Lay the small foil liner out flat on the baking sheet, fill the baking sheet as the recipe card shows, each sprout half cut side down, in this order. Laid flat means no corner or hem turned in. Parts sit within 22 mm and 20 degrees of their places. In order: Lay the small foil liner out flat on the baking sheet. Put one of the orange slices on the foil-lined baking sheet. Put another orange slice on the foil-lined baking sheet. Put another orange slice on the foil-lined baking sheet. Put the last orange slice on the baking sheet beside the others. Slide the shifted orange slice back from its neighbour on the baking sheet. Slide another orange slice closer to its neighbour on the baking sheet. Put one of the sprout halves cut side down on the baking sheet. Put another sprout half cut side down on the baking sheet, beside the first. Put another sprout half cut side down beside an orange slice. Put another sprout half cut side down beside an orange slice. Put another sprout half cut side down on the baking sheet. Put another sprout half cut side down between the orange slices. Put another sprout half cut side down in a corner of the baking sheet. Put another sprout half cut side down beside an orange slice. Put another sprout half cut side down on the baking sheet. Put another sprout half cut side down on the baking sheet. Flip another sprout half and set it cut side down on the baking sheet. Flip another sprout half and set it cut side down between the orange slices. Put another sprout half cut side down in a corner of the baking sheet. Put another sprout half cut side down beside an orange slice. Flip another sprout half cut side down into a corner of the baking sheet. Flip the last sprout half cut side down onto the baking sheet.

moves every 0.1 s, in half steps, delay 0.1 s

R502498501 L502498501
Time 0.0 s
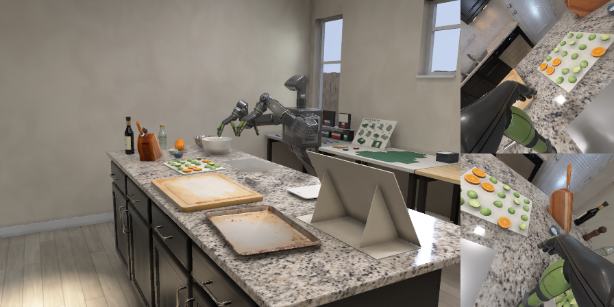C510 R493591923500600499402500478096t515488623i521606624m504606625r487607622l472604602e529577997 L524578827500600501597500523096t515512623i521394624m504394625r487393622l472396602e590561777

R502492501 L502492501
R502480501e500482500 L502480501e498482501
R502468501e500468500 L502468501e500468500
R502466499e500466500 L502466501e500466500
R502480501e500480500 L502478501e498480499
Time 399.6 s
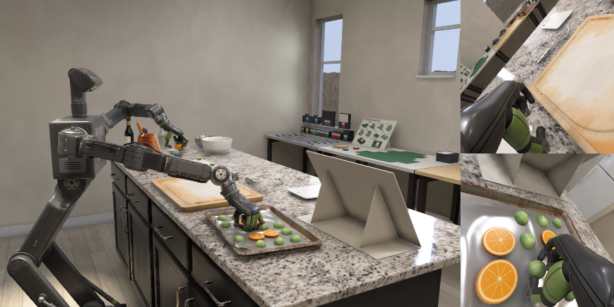C510 R517630587501600500592500462018t517523607i517568609m506544567r490542560l479541554e418566593 L429589763500600500401500488029t516484607i516422607m507456574r490459566l479461559e347541813

Rt499494501i499506500
Rt499494499i499508499m500500503r500500502l500499502
Rt500498499i500505499m500500505r500500503l500499504
Rt500500499i500502499m500500506r500501503
R496494501m500500505r500500502l500499504
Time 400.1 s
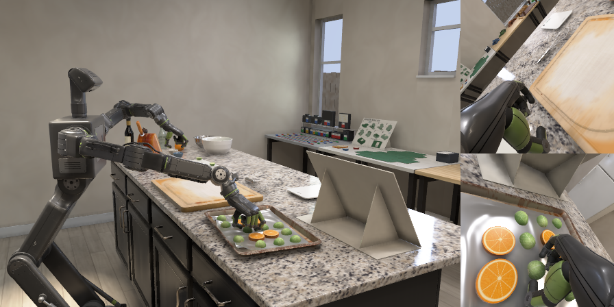C510 R517630587501600500592500462027t517517607i516576608m506544570r490541562l478540556e418566593 L429589763500600500401500488029t516484607i516422607m507456574r490459566l479461559e347541813

R496474501r500500502
R496450499t499498500i499502500
R487424506r500500502l501500501
R473408514500498500500i500502500r500499501
R451414524498494501500r500499501
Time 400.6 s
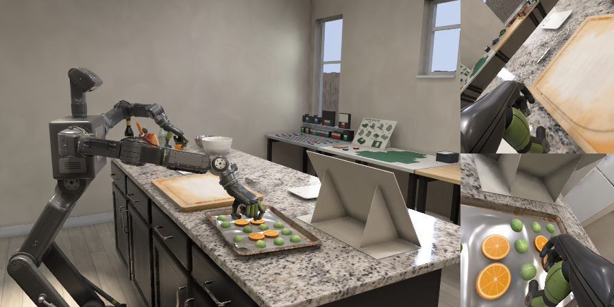C510 R515618588501600500593499462029t516516607i516577608m506544574r490542565l479539560e417561589 L429589763500600500401500488029t516484607i516422607m507456574r490459566l479461559e347541813

R431430536500488500500r500499501
R417448544500484500500
R411462546501482502500
R408470549501478502500
R410470550501478502500
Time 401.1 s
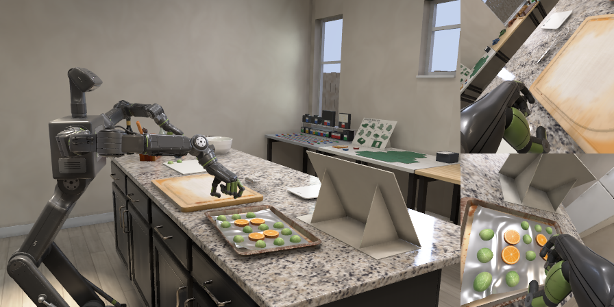C510 R495603598501600499597499474030t516516607i516578608m506544574r490540566l479539560e403550572 L428589763500600500401500488029t516484607i516422607m507456574r490459566l479461559e347541813

R410470550501478502500
R408470549501478502500
R406470550501476502500e454492469
R408470551501478502500
R410470550501480502500
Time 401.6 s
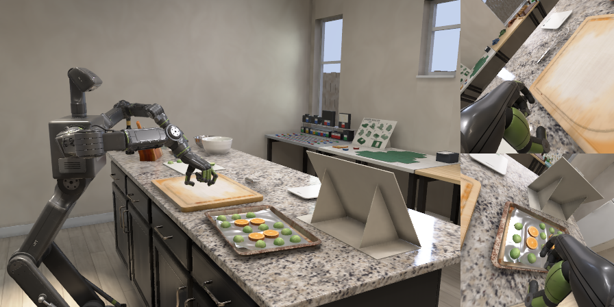C510 R471596612502600499600498495030t516516607i516578608m506544574r490540566l479539560e389548561 L429589763500600500401500488029t516484607i516422607m507456574r490459566l479461559e347541813

R410472550501480504500
R416472547501482502500
R424474540501486502500
R442480531501490502500
R460488522501494502500
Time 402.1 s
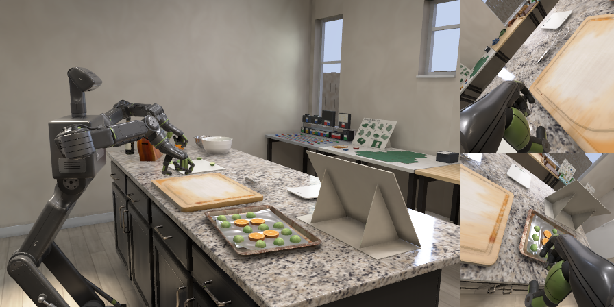C510 R449589623502600499599498510030t516516607i516578608m506544574r490540566l479539560e382548557 L428589763500600500401500488029t516484607i516422607m507456574r490459566l479461559e347541813

R480492512
R493496504
hold
hold
R498498499 B499501499
B496508489
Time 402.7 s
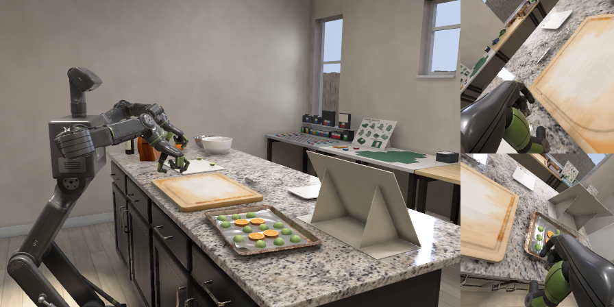C510 R445588626501600499599499512030t516516607i516578608m506544574r490540566l479539560e381548557 L429589763500600500401500488029t516484607i516422607m507456574r490459566l479461559e347541813

B490521471
B485533455
B483538448
B484535454
B488525467
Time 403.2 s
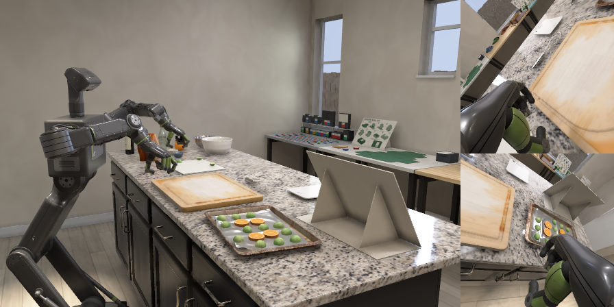C510 R431588624501600499600499500030t516516607i516578608m506544574r490540566l479539560e360548563 L430589763500600500400500499029t516484607i516422607m507456574r490459566l479461559e355542822

B494511484
R508508483502500501500 B494509485
B488518471
B481529455
B477534449
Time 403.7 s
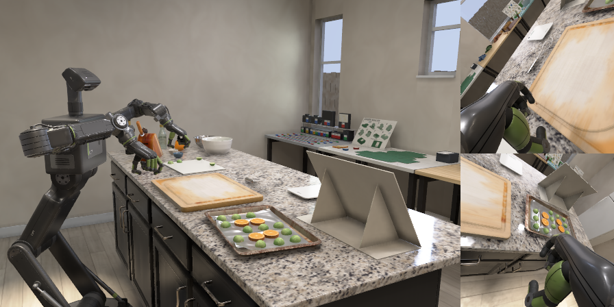C510 R420590621500600500599500490030t516516607i516578608m506544574r490540566l479539560e340548571 L433589759499600501401499510029t516484607i516422607m507456574r490459566l479461559e364541828

B479532454
R498494509 B486522470
hold
hold
hold
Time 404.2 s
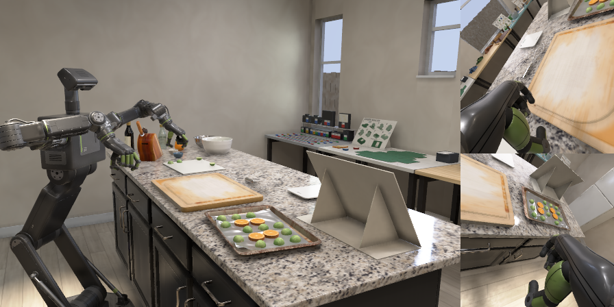C510 R399587628501600498597498477030t516516607i516578608m506544574r490540566l479539560e316548583 L430589763500600499403501523029t516484607i516422607m507456574r490459566l479461559e373541835

hold
hold
hold
hold
hold
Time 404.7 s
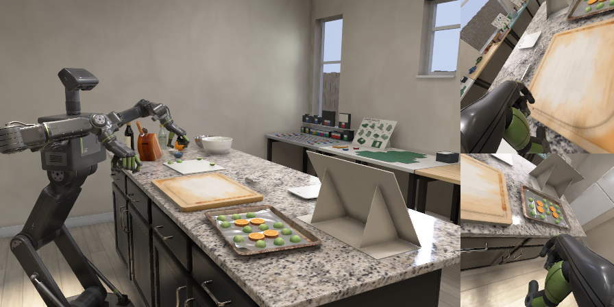C510 R400588625501600500597499477030t516516607i516578608m506544574r490540566l479539560e316548582 L431589760500600500403500522029t516484607i516422607m507456574r490459566l479461559e372541835

hold
hold
L506498521500494500500
L516498548500488500500
L528500575500482500500
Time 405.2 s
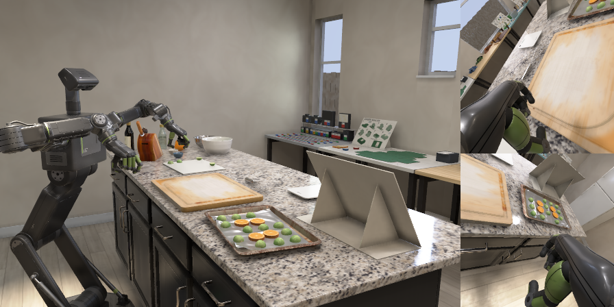C510 R401588625500600500597499477030t516516607i516578608m506544574r490540566l479539560e316548583 L433589761500600500402500521029t516484607i516422607m507456574r490459566l479461559e372542835

L535502592500474500500
L530508599500468500500
L520512600499466498500
L509516597500466500500
L498520596500464500500
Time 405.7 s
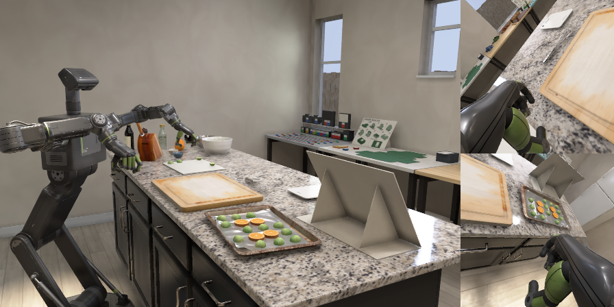C510 R401588625501600499597499477030t516516607i516578608m506544574r490540566l479539560e316548583 L440591785500600500400500496029t516484607i516422607m507456574r490459566l479461559e363551841

L489524593502464499500
L483526586502464499500
L477528581502464499500
L472530579500464500500e460542505
L468532576500464500500
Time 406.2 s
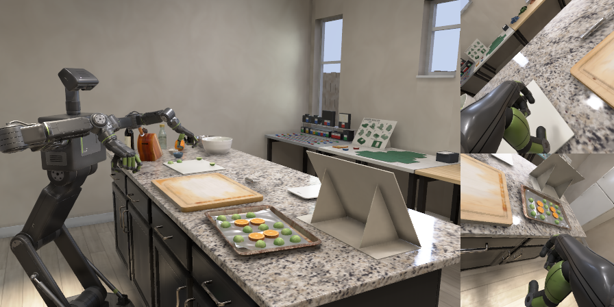C510 R400588625501600499597499477030t516516607i516578608m506544574r490540566l479539560e316548583 L437598810500600500407500464029t516484607i516422607m507456574r490459566l479461559e352561845

L465532574500464500500
L461534576502464501500
L461534574502464499500
L457534575500464500500e453540497
L453534578500464500500
